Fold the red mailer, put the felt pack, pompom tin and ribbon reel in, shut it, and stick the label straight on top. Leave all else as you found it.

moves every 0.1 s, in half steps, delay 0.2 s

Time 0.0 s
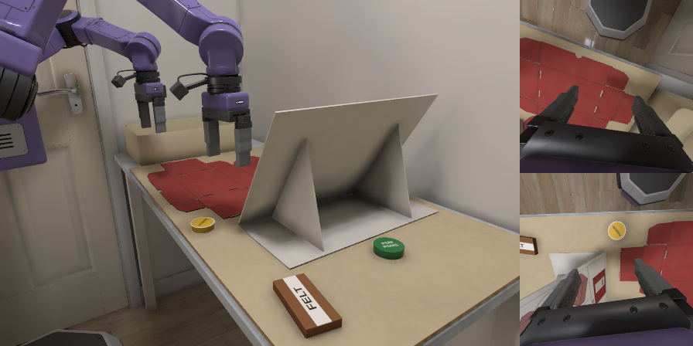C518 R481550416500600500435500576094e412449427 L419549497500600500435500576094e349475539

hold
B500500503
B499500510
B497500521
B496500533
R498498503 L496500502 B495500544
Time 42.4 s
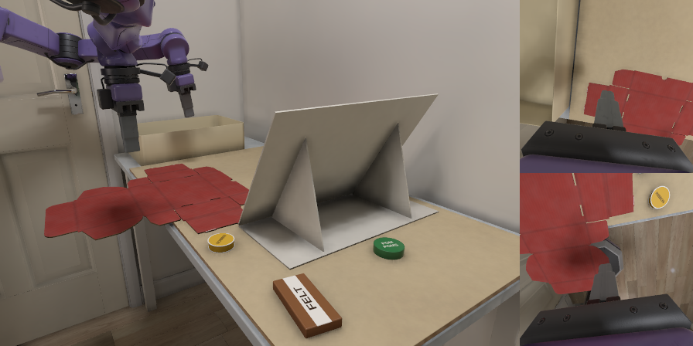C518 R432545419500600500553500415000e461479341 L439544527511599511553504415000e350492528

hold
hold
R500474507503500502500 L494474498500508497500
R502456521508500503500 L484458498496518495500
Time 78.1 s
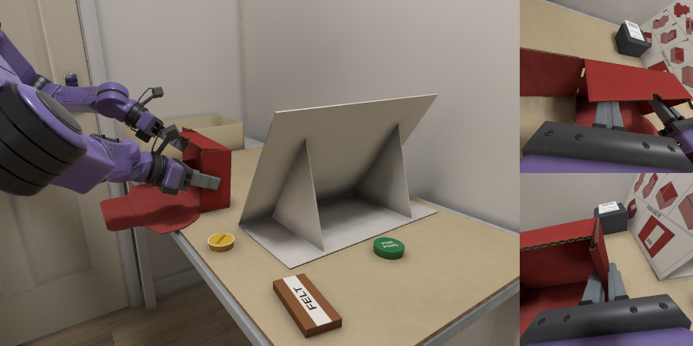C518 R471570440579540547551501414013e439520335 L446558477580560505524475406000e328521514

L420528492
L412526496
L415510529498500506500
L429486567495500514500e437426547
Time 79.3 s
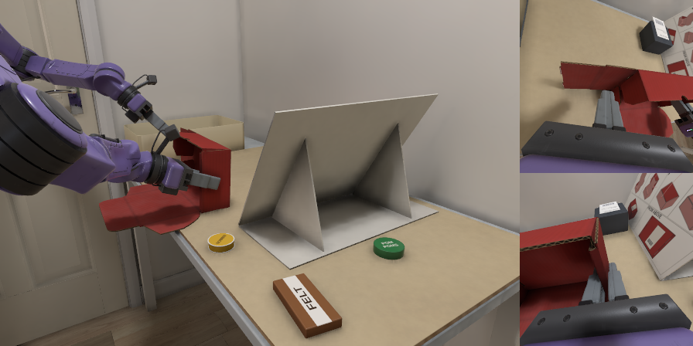C518 R471570440578540548552501414013e439520335 L429552504568573502530474408000e313499528

L538484586494498515500
L549528547
L556564515
L560580503
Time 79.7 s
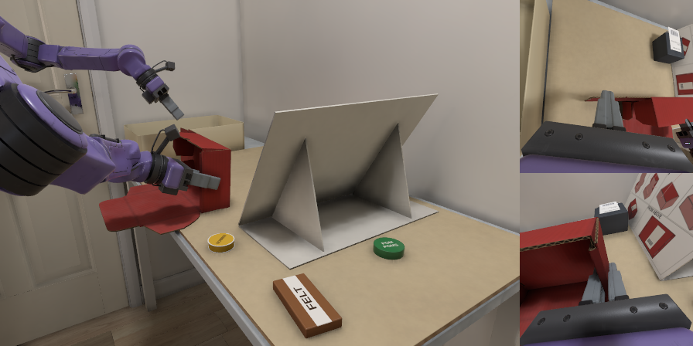C518 R471570440578540548552500414013e439520335 L434544523559580500535474410000e318493531

L561584499
L557582498
L542560497e544538478
L522536497
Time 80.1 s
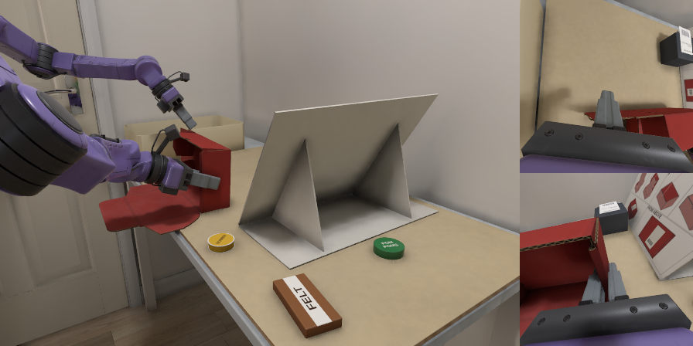C518 R471570440578540548552501414013e439520335 L445556525558582499535474410000e331501528

hold
hold
hold
hold
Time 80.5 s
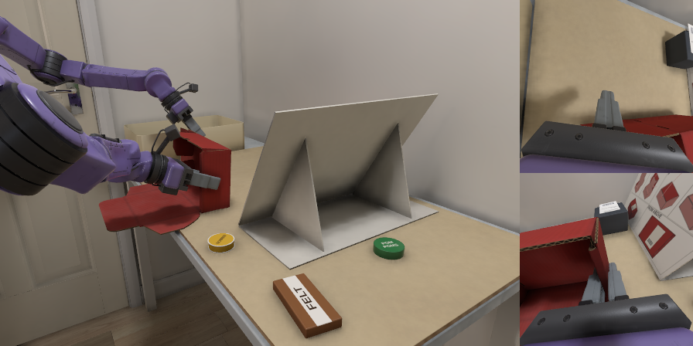C518 R471570440578540548552501414013e439520335 L449562525558581499535474410000e334504527

L467498490
L433494479
R498498499497500508500 L409492468495502506500
R498496499491500516500 L404492458490502513500
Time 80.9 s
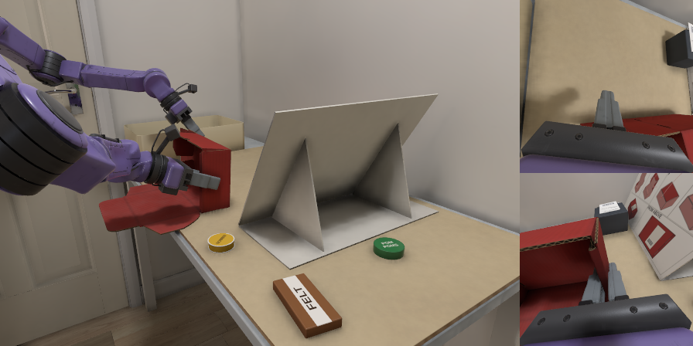C518 R471570440578540548552501414013e439520335 L447562524558581499536474410000e333504527

R497494498486500525500 L412494444489502514500
R500492497483500530500 L420494430489500514500e449478504
R498492496481502536500e520480503 L432488414490500513500
R497492498479502537500e521480508 L444482405490500513500
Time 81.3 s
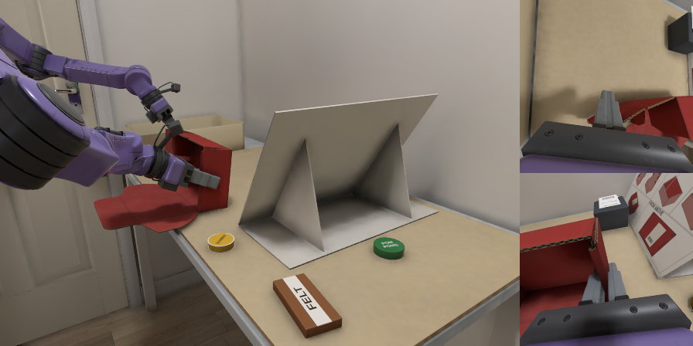C518 R471570440574549546553500415013e440519335 L432561517554584496536472411000e322499529

R497494498477502540500e523480512 L462474401489502514500
R496494499476502542500 L479472402488502516500
R496498499475500543500 L498470406486502519500
R496500499473502545500 L511474413484500521500
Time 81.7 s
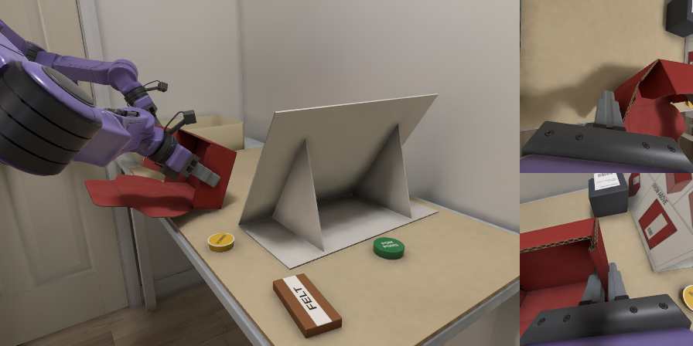C518 R470569439563567539553500415013e444515336 L423558503548587491538470413000e317497529

R496504499473502545500 L522476424482500524500
R496504499472502547500 L526480432483502525515
R494508498474502548500 L524480435492516524500
R494510498474502548500 L519482439500530520540
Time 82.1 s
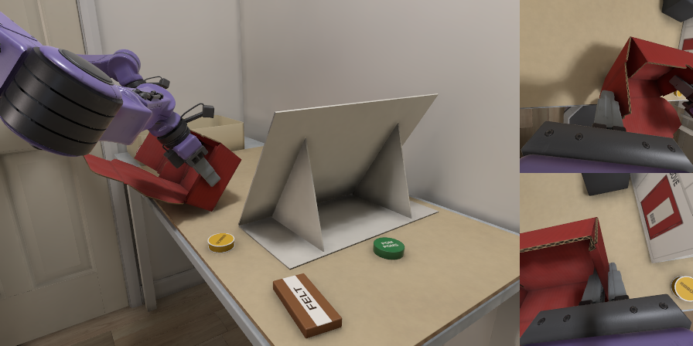C518 R469569439542587526553500415012e449511341 L426553488536592482543467416000e328500529

R492512497472502547500 L521492456497528518500
R492514497473500545500e511494551 L528506479488518513522
R491516496472500544500e509496554 L536528495477506510500
R491520496473502542500 L540544503474498508508
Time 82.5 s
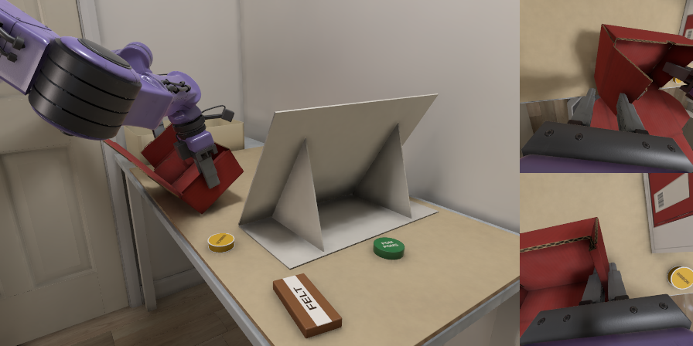C518 R468571438518598512553501415012e452508348 L429552480523594476535469411062e340500527

R488522496473502542500 L538558499476494509500
R488522496477502540500 L536564495482492511500e536538469
R488522493477500538500 L527572491491488516500
R488522493479498534500 L520572490500488520500
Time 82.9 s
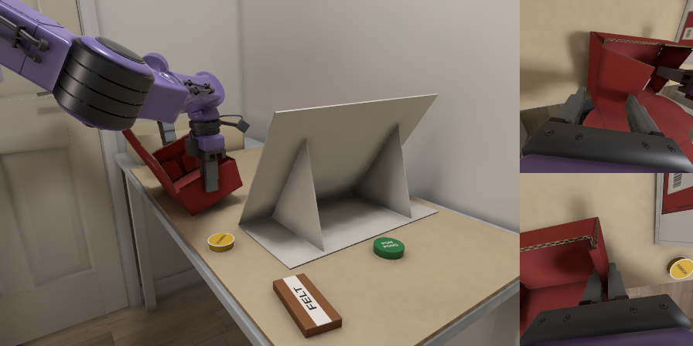C518 R467574438497600499552501415012e453508355 L435558481520592465537460416070e343503525

R488522493481498531500 L510570493509490527500
R488520493484498528500 L504564498515492534497
R492514494490500517500 L498556503525496534497
L493546510530496530500
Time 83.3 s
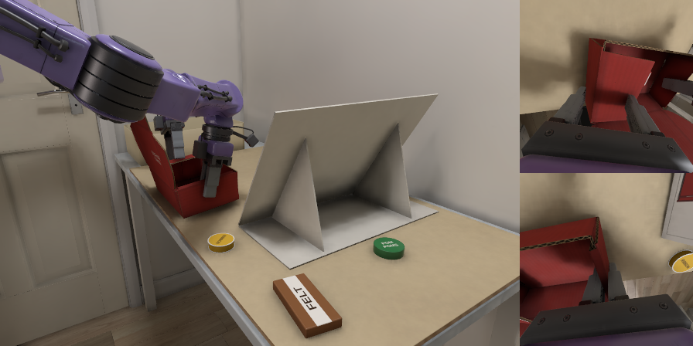C518 R465577437478597487552501415012e453507364 L438569479511593465546464419069e350508520

L491538516536498525500
R498502499500498500500 L487532520535500527485
L487528520519502537500
L490524517502502547476
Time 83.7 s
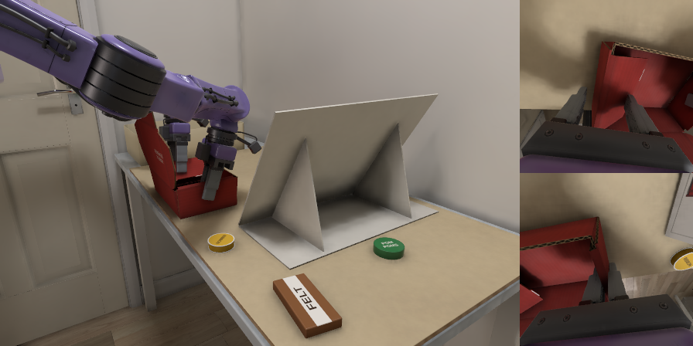C518 R464579436472595484552501415012e453507368 L437577481494598483552488416052e362506515

L496518509493502540500
L499512504495500524472
hold
hold
